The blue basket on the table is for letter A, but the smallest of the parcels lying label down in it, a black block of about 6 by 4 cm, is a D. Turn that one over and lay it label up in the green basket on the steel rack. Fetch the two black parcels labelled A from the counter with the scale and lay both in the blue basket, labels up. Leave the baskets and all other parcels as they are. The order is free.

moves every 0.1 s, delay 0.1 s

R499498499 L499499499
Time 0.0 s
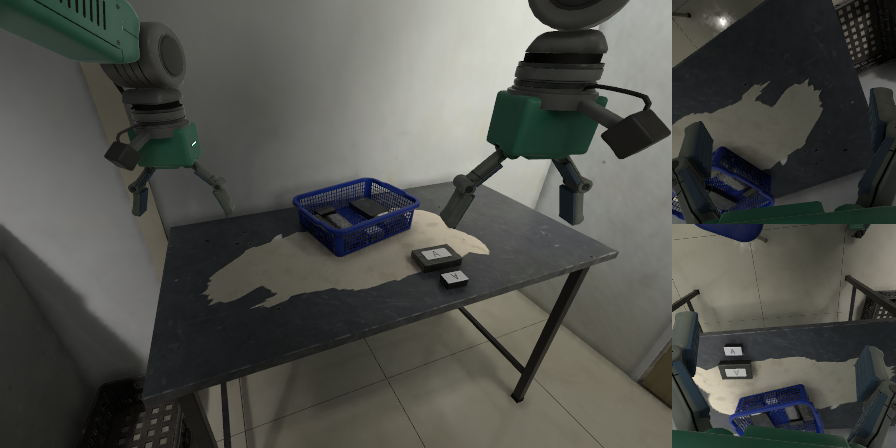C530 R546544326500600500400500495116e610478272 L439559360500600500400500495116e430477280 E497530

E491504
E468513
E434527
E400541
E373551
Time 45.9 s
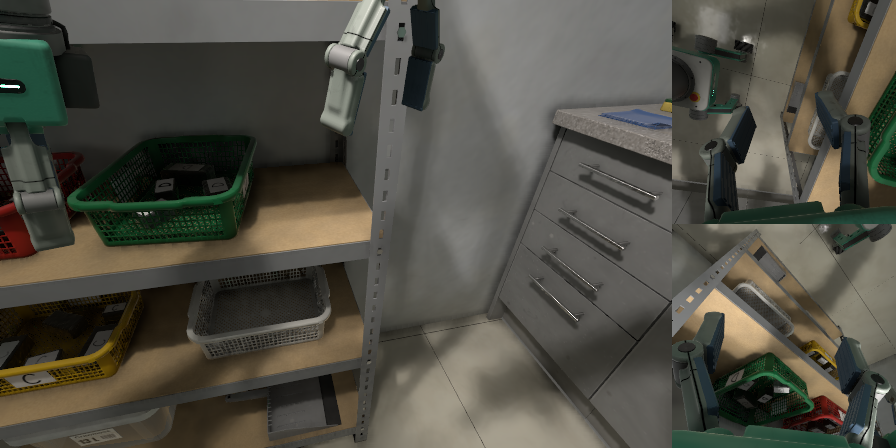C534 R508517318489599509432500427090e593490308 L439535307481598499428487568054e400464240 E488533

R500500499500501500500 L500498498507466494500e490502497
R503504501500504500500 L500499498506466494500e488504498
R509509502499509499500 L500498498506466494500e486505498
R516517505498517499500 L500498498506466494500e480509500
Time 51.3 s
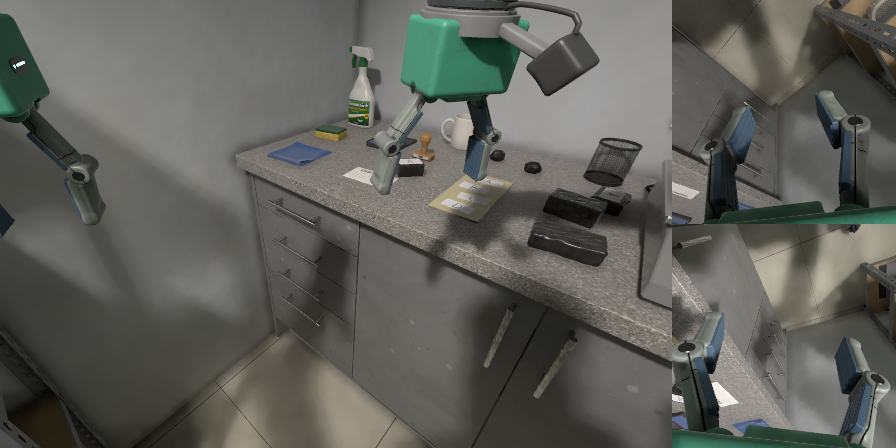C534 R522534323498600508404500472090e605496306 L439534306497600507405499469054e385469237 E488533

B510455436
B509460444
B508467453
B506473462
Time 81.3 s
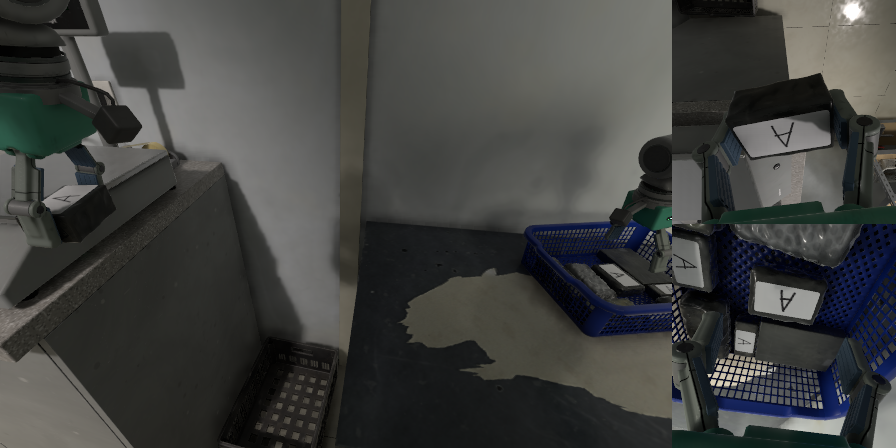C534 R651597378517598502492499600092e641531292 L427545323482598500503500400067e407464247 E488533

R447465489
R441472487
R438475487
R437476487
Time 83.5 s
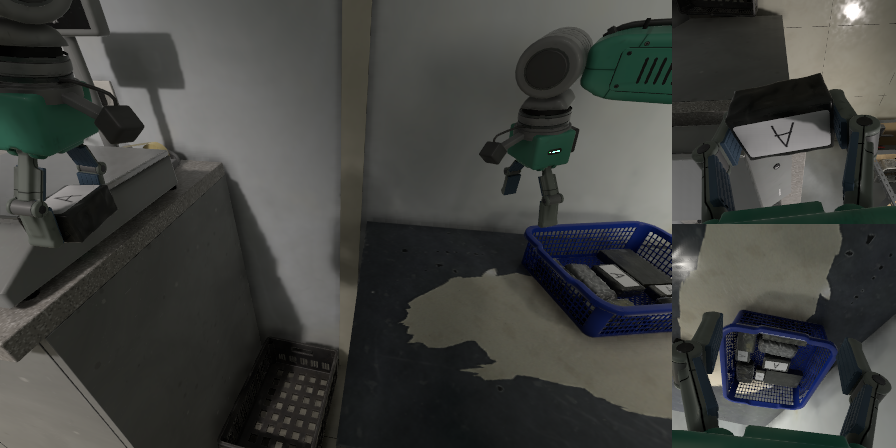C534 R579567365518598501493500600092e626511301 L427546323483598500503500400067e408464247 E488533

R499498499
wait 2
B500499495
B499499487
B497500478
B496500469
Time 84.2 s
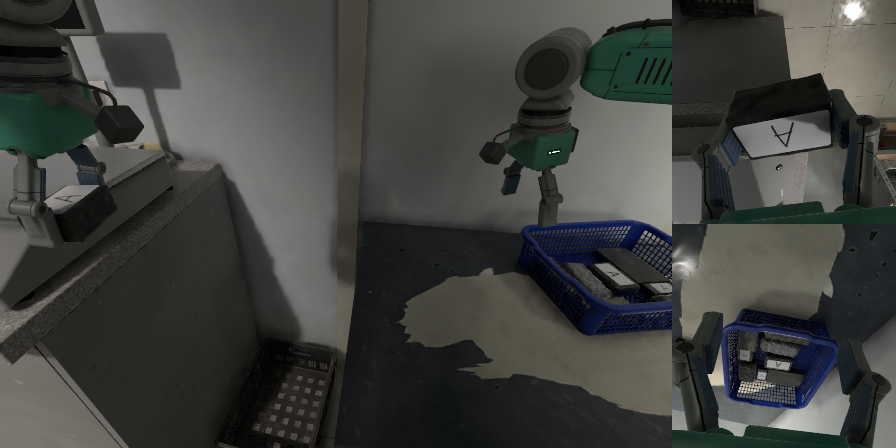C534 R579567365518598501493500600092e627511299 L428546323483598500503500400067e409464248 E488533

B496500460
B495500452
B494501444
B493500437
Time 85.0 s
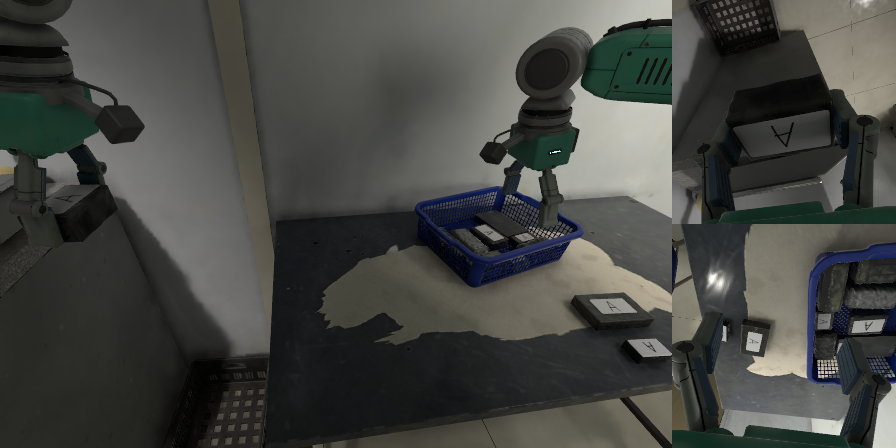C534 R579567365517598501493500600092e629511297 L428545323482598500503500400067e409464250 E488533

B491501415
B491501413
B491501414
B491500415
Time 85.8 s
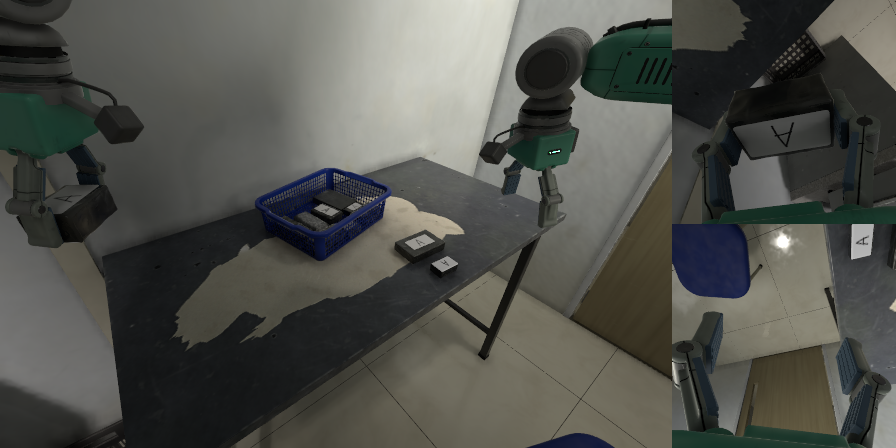C534 R578567365517598501493500600092e628511297 L427545323482598500503500400067e409464249 E488533

B493501434
L498499498 B494500441
B495500448
B495500456
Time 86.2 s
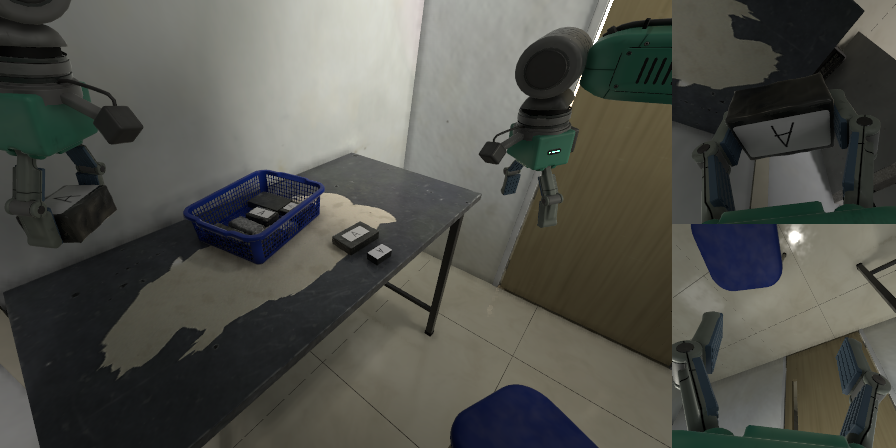C534 R578567365517598502492500600092e628511299 L427546323482598500503500400067e408464249 E488533

B496500465
B497500474
B499500483
B500500491
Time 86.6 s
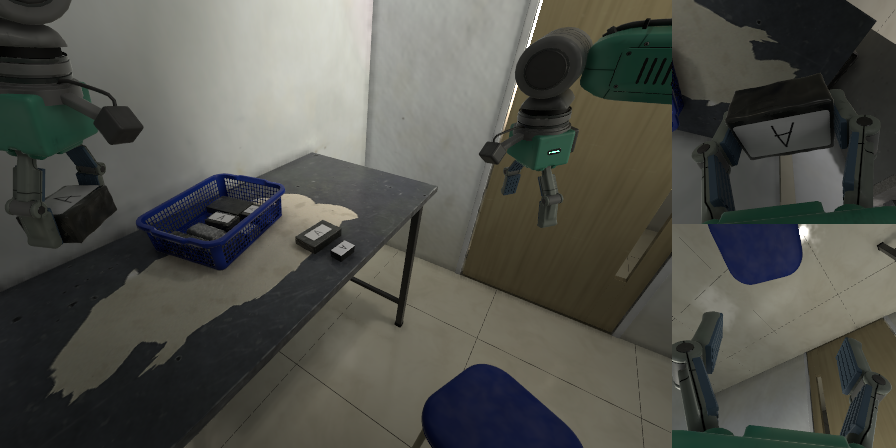C534 R578567365517598502493500600092e626511301 L427545323482598500503500400067e408464248 E488533

B501501492
B503504484
B506507471
B509509458
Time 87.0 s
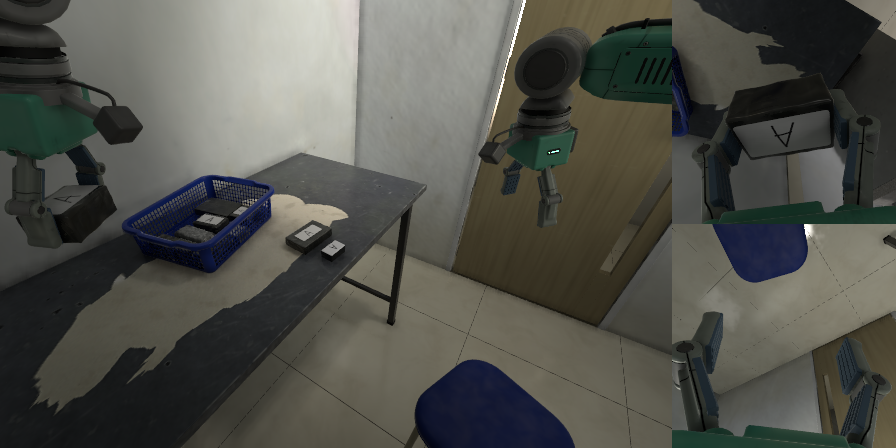C534 R578567365518598501493500600092e626511300 L427545323483598500503500400067e407464249 E488533

B511511446
B514513437
B515514429
B516515423
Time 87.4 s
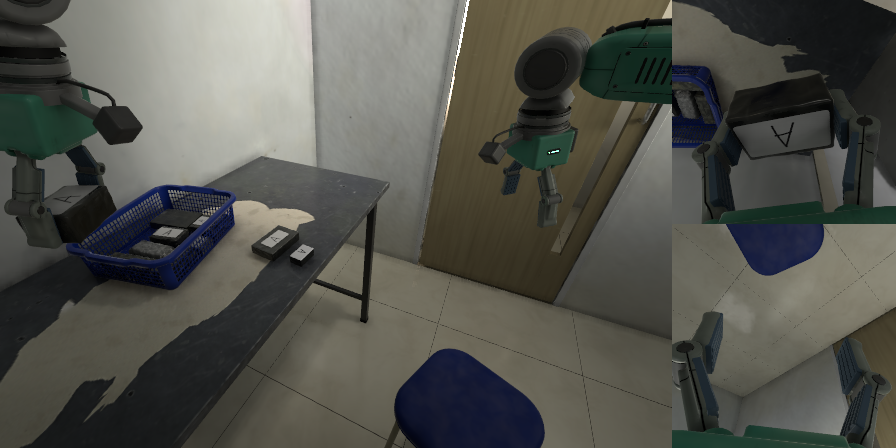C534 R578567365518598502493500600092e627511298 L427546323482598500503500400067e408464251 E488533

B517515420
B518515420
B517515422
B515515426
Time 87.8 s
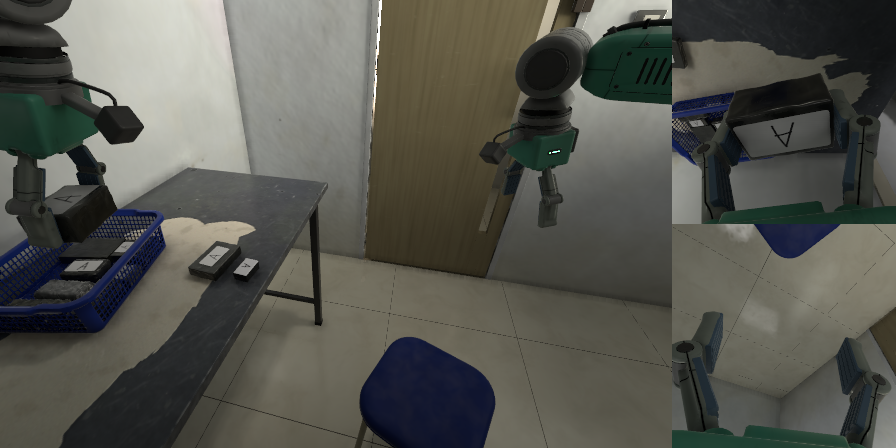C534 R579567365518598502493500600092e628511298 L427546323483598500503500400067e408464251 E488533

B514513432
B512511441
B510509452
B508508464
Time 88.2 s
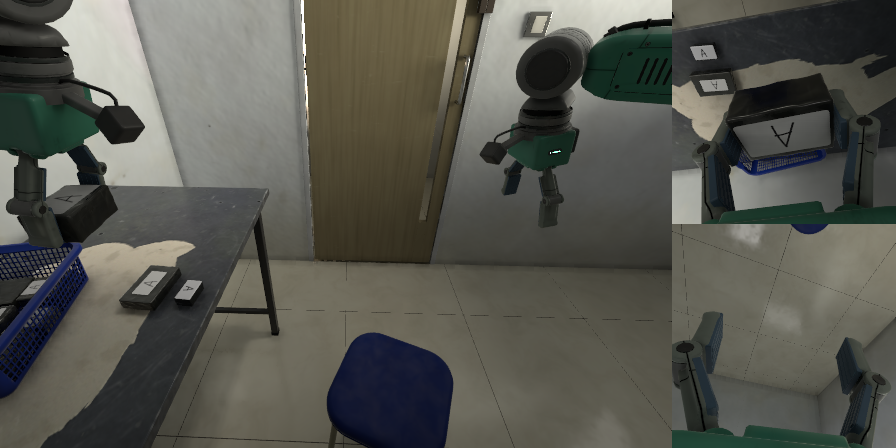C534 R579567365517598502492500600092e628511299 L428546323482598500503500400067e409464249 E488533

B505505476
hold
hold
hold
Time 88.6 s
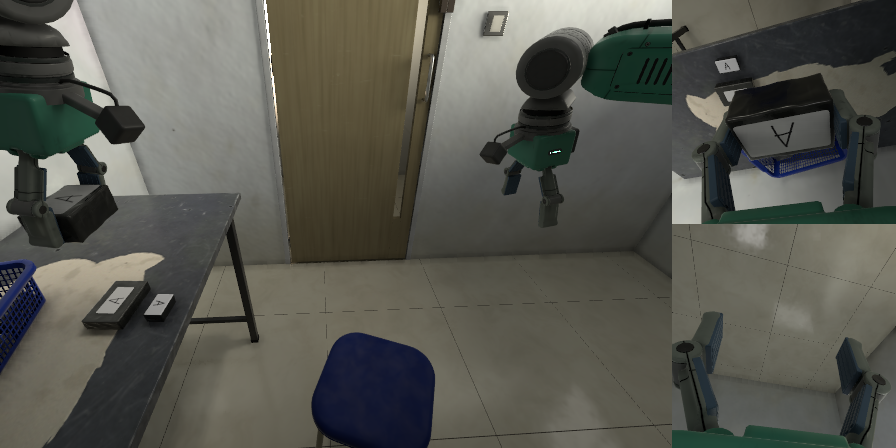C534 R579567365517598501493500600092e627511301 L428546323482598500503500400067e409464247 E488533

hold
hold
hold
hold
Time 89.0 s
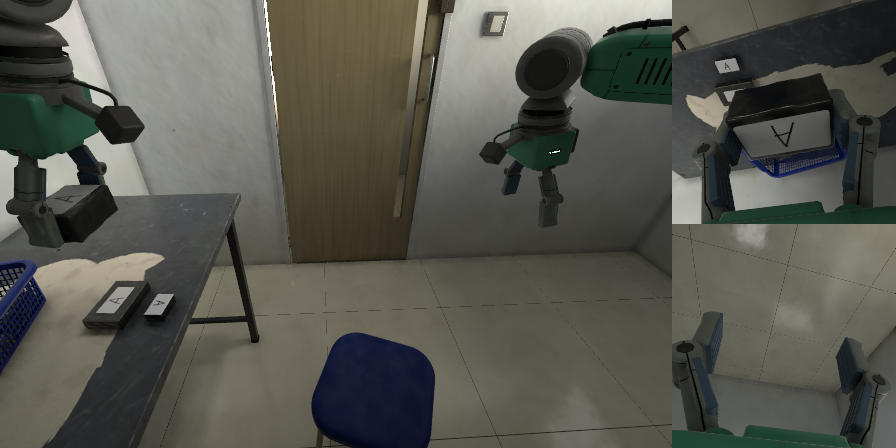C534 R579567365518598501493500600092e626511301 L427546323483598500503500400067e408464247 E488533

L492501498
L482504498500499500500
L469508498500498500500
L458511498500497500500e478507500
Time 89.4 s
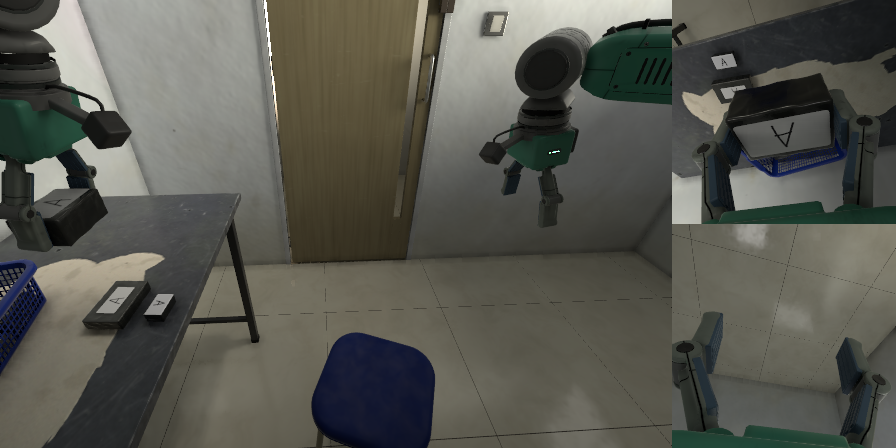C534 R578567365518598501493500600092e626511301 L421548323482598499504500400067e405465247 E488533

L447515497500497500500e471510500
L439518497500497500500e469511499
L436518497500496500500e470513499
L436518497501496500500e470514500
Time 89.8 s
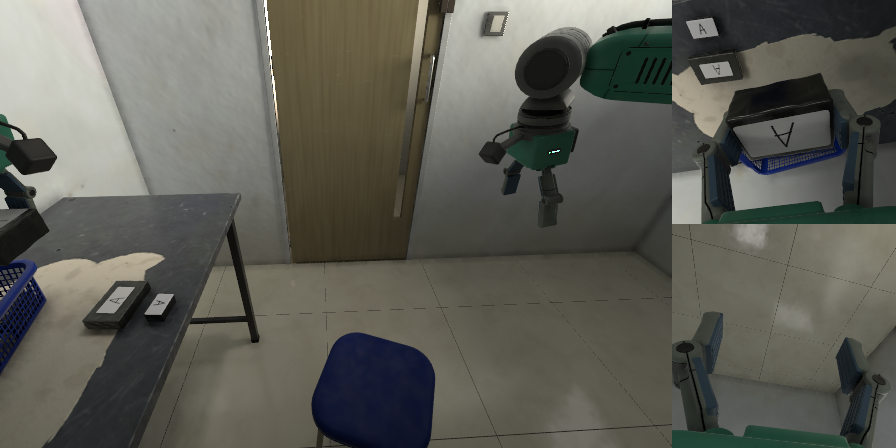C534 R578566365518598501493500600092e626511301 L398555323483599498509500400067e392469245 E488533

L437518497501496501500e471516501
L437518497500496501500e472517502
L437518498500496501500e473519503
L436518498500496500500e474521504
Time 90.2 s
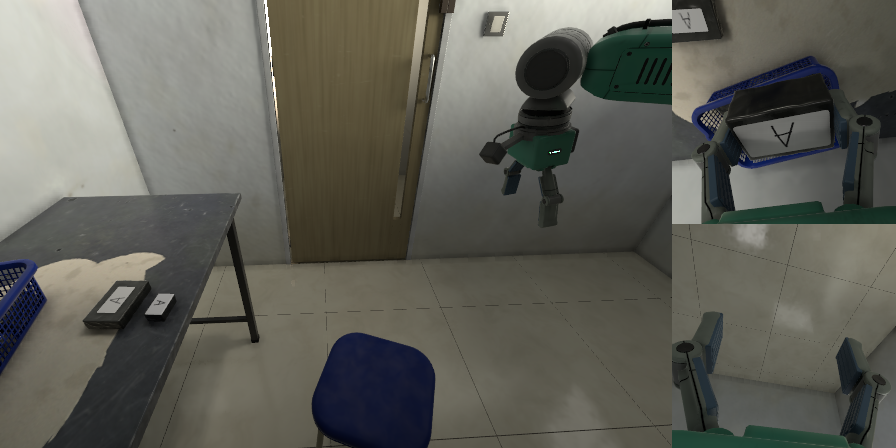C534 R579567365518598501493500600092e627511301 L372563322483599497515500401067e380476245 E488533

L436518497500496501500e475522504
L437518497500496501500e475524505
L437518497501497501500e476526506
L437518498501497500500e477528508
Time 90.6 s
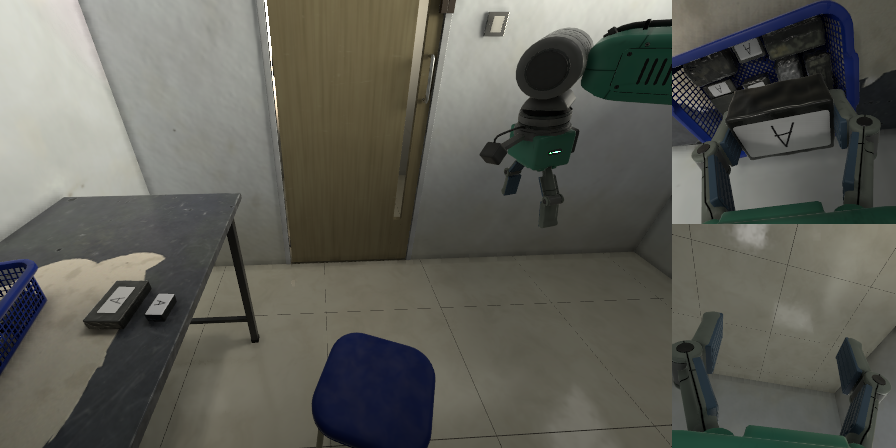C534 R579567365518598501493500600092e627511301 L346571322484599496520500402067e369485246 E488533

L436518498500496501500e479531510
L437518498500496501500
L439521498501496501500
L443523498501497501500
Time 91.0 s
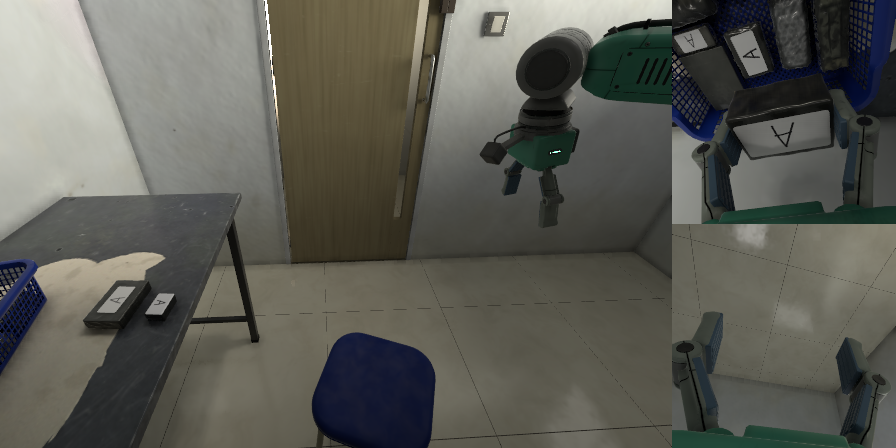C534 R579566365518598501493500600092e627511301 L320580321484599495525499403067e361498249 E488533

L455531498501498501500
L470539499501498501500
L485545500e492534514
L496545500
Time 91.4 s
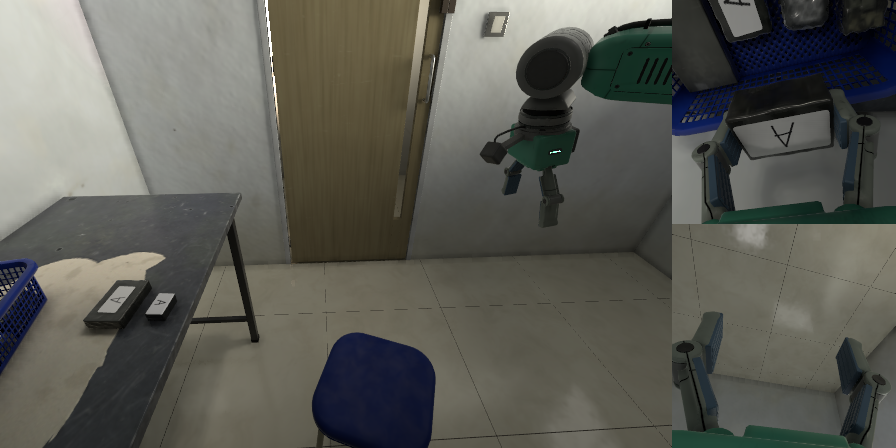C534 R579566365518598501493500600092e627511301 L305596320484598495528500404067e357512255 E488533

L501538499
L502530499
L502525500
L502523500
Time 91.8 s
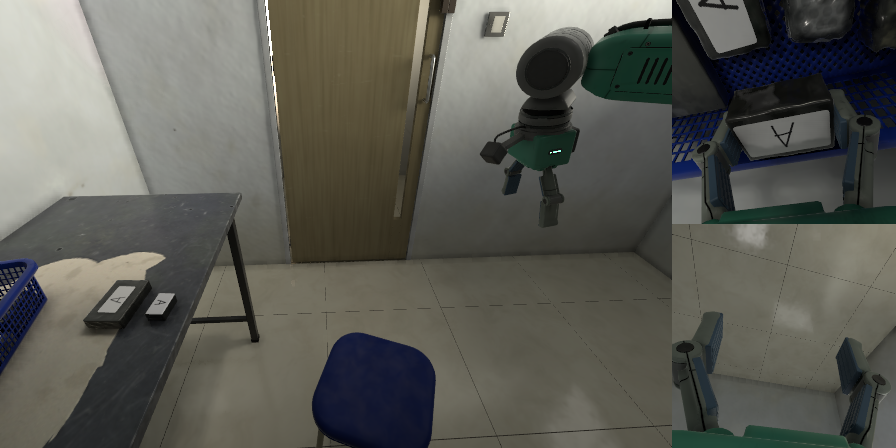C534 R579566365518598501493500600092e627511301 L305611320483598495528500404067e356520258 E488533

L502523500500500500500
L502522499
L501520499
L501516499
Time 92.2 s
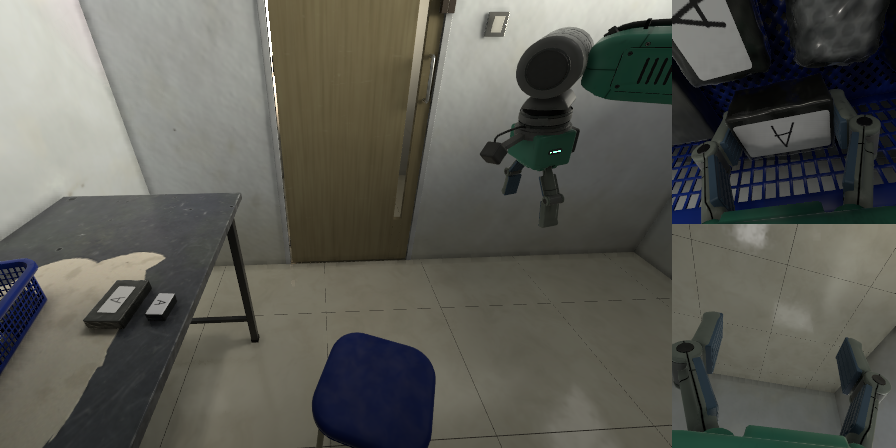C534 R579566365518598501493500600092e627511301 L305621320483598495528500404067e356526261 E488533

L501509499
hold
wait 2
L501499499500500500510
L501499499500500500509
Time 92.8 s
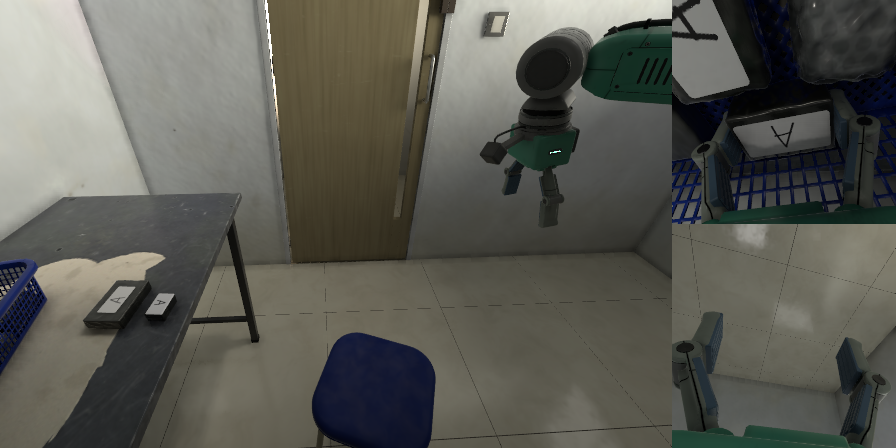C534 R579566365518598501493500600092e627511301 L305624321484599495528500404067e356528262 E488533

hold
hold
hold
hold
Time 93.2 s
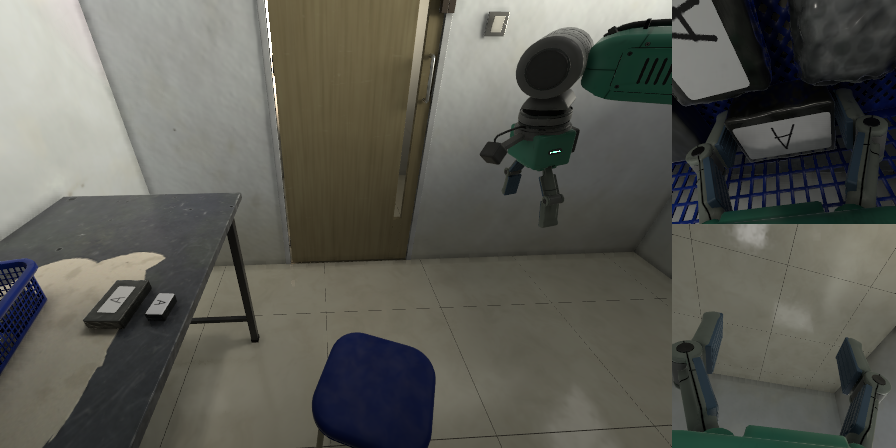C534 R579566365518598501493500600092e627511301 L305624321484599495528500404077e356528262 E488533

L501494498
L501488499
L501477499e499491495
L501465499
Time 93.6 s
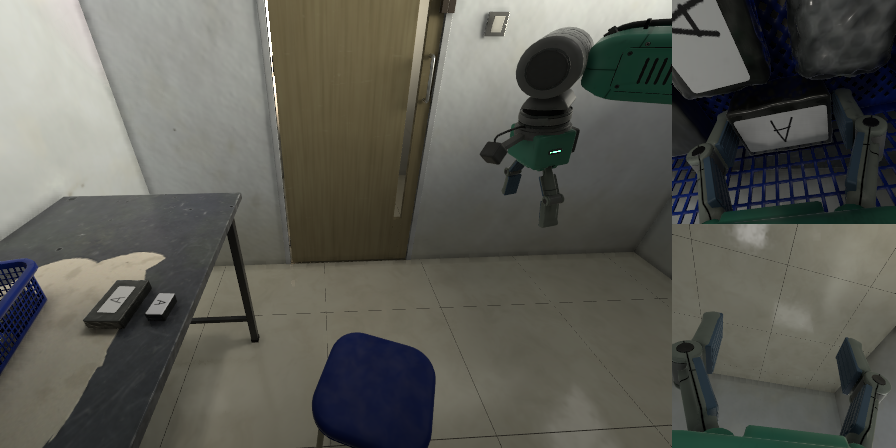C534 R579566365518598501493500600092e627511301 L305620320483598495528500404077e356525260 E488533

L501454498
L502445499
L505440496
L509439492e504468483
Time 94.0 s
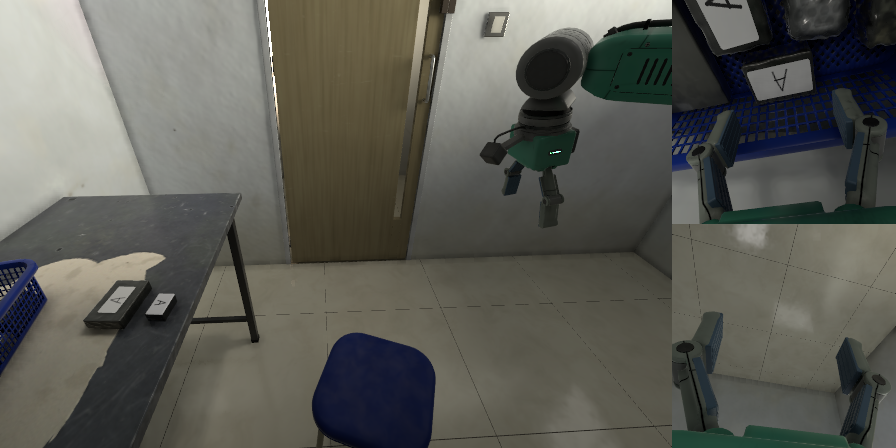C534 R579567365518598501493500600092e627511301 L306600320483599495528500404077e356513255 E488533

L512444489e503470481
L513453487
L512464489
L510474492
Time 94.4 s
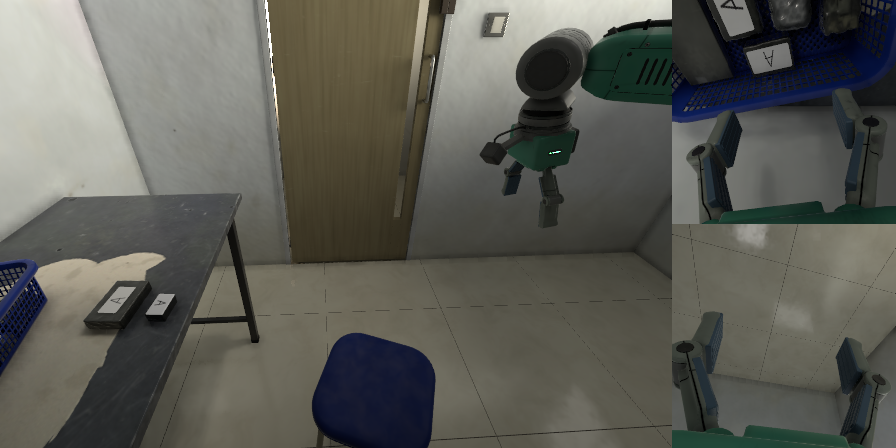C534 R579567365518598501493500600092e627511301 L310581316483599496528500404077e358501246 E488533

L506484495
L503492497
hold
hold
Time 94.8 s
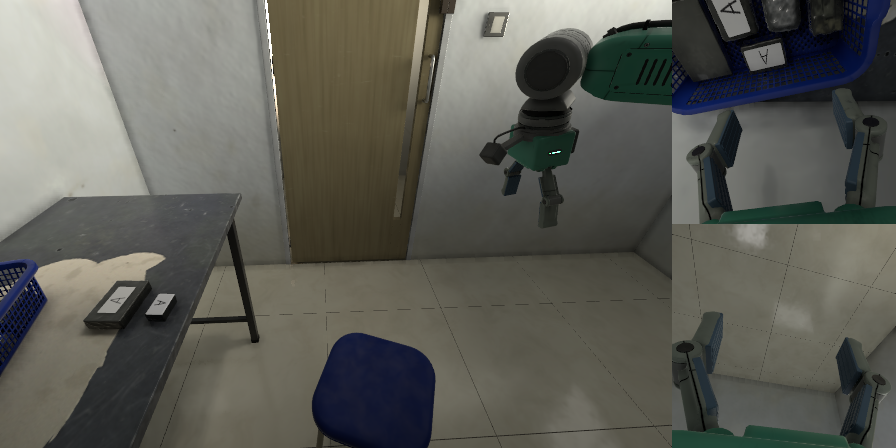C534 R579567365518598501493500600092e627511301 L312577315484599495528500404077e358498244 E488533

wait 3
L502498500
L503497500
hold
hold
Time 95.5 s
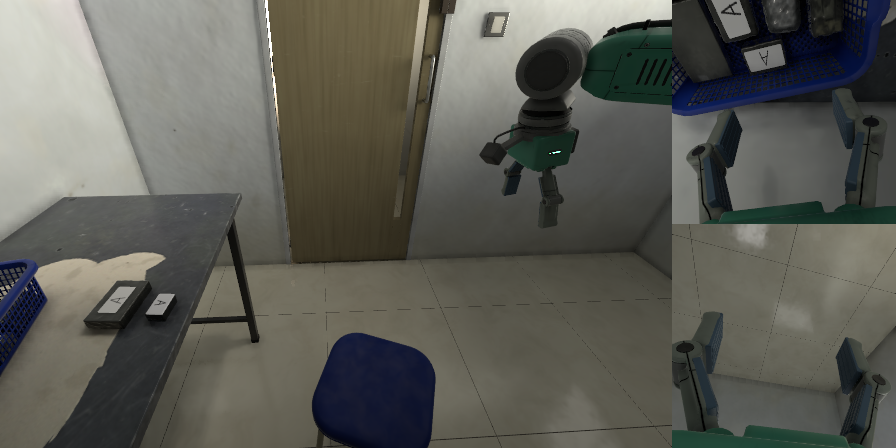C534 R579567365518598501493500600092e627511301 L312576315484599495528500404077e359498245 E488533

hold
hold
hold
hold
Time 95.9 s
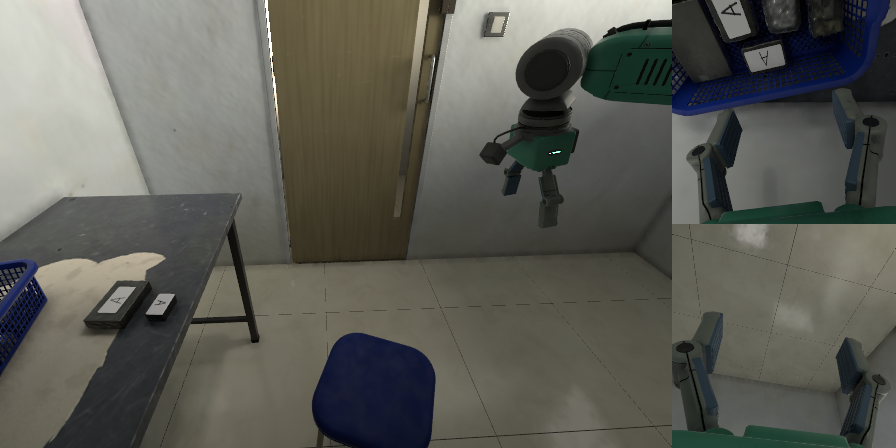C534 R579567365518598501493500600092e627511301 L312576315484599495528500404077e359498245 E488533

hold
hold
hold
hold
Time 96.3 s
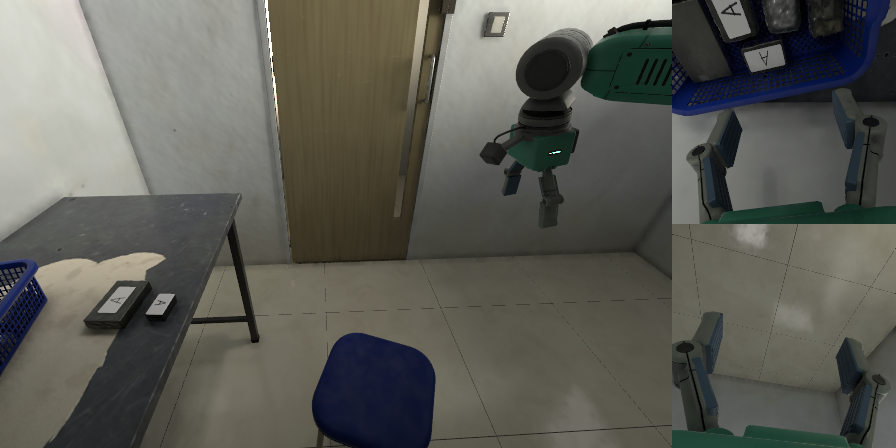C534 R579567365518598501493500600092e627511301 L312577315484599495528500404077e359498245 E488533

done
